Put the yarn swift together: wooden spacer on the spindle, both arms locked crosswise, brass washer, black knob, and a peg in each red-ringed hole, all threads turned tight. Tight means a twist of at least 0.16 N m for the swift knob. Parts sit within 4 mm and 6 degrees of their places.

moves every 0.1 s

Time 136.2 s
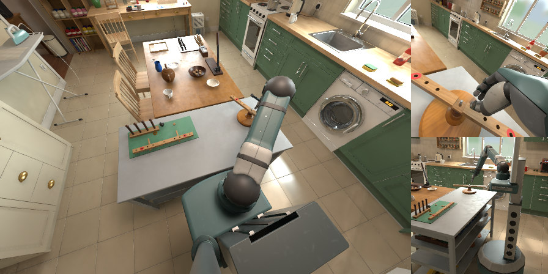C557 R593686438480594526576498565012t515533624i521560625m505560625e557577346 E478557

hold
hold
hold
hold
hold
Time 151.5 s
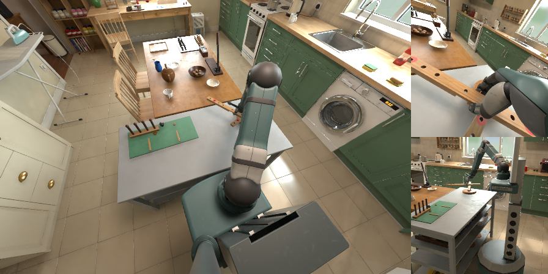C557 R555687426474594521562500578024t515527624i521566626m504567625e541564344 E478557

R551497514500508500500
R547497513500507500500
R543499512501506500500
R539501511501505500500
R536503510500505500500
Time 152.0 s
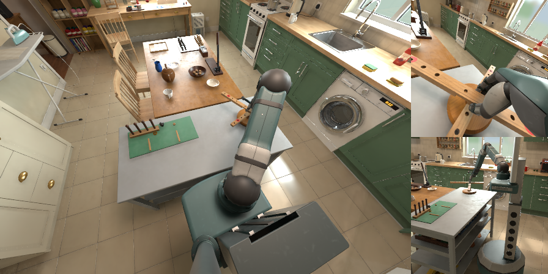C557 R578686433477594524572500570024t515527624i521566626m504567625e551571345 E478557

R531505508500504500500
R526507506501503500500
R521508506501503499500
R516509504
R511510503500501500500
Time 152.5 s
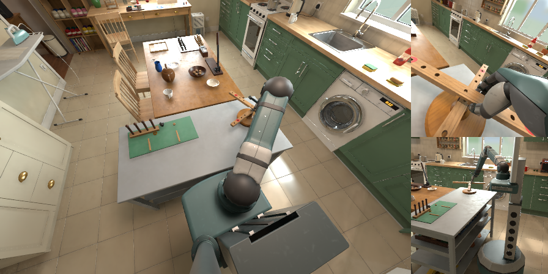C557 R590690437478594526576500565024t515527624i521566626m504567625e557578347 E478557

R506509502500501500500
R503506501
R501503500
hold
hold
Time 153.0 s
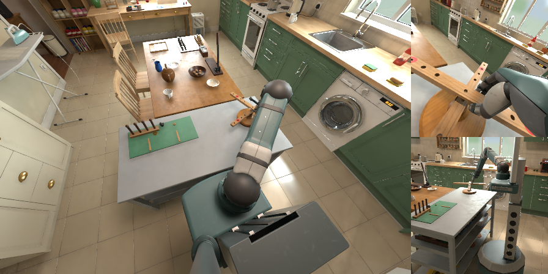C557 R593693438479594526576500565024t515527624i521566626m504567625e558581348 E478557

R501501500501501500500
R501503499
R501506499
R500507499
R500507500
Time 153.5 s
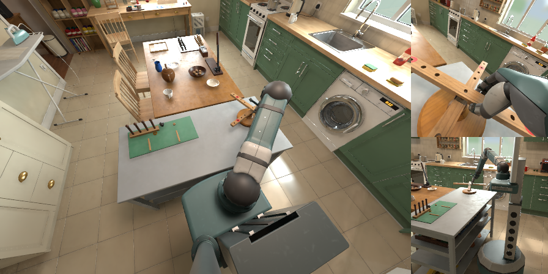C557 R593696437479594526577499564024t515527624i521566626m504567625e558583348 E478557

R500506500
R500506500
R500506500
R500504500
R500502499
